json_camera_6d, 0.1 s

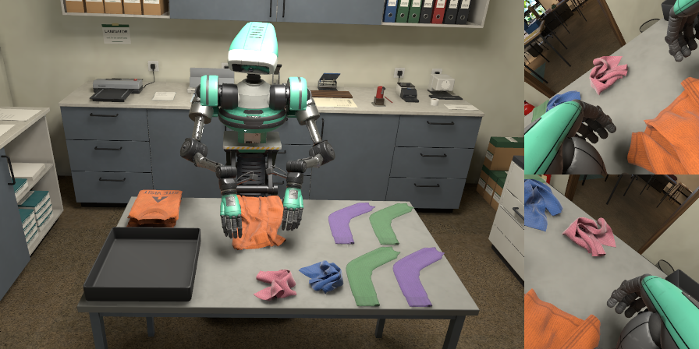R -93 208 1687, 7 88 46, 13 45 -88, 54, tips 15 12 125, 21 82 125, 4 81 125, -12 82 122, -28 84 110. L 88 186 1736, -14 89 43, 2 -43 90, 55, tips 15 -12 124, 21 -82 125, 4 -82 126, -13 -82 122, -28 -84 109. Base. Camera 1012, 3 -90 -44
{"right": {"position": [-0.093, 0.208, 1.687], "rotation": [0.989, -0.122, 0.080, 0.127, 0.452, -0.883], "gripper": 0.054, "thumb": [0.015, 0.012, 0.125], "index": [0.021, 0.082, 0.125], "middle": [0.004, 0.081, 0.125], "ring": [-0.012, 0.082, 0.122], "little": [-0.028, 0.084, 0.110]}, "left": {"position": [0.088, 0.186, 1.736], "rotation": [-0.989, -0.139, -0.043, 0.022, -0.434, 0.900], "gripper": 0.055, "thumb": [0.015, -0.012, 0.124], "index": [0.021, -0.082, 0.125], "middle": [0.004, -0.082, 0.126], "ring": [-0.013, -0.082, 0.122], "little": [-0.028, -0.084, 0.109]}, "base": [0.000, 0.000, 0.000]}

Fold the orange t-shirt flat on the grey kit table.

{"right": {"position": [-0.092, 0.232, 1.694], "rotation": [0.991, -0.119, 0.068, 0.117, 0.480, -0.869], "gripper": 0.054, "thumb": [0.015, 0.012, 0.125], "index": [0.021, 0.082, 0.125], "middle": [0.004, 0.081, 0.125], "ring": [-0.012, 0.082, 0.122], "little": [-0.028, 0.084, 0.110]}, "left": {"position": [0.082, 0.212, 1.742], "rotation": [-0.990, -0.128, -0.067, -0.005, -0.436, 0.900], "gripper": 0.055, "thumb": [0.015, -0.011, 0.124], "index": [0.021, -0.081, 0.125], "middle": [0.004, -0.082, 0.126], "ring": [-0.013, -0.082, 0.122], "little": [-0.028, -0.084, 0.109]}, "base": [0.000, 0.000, 0.000]}
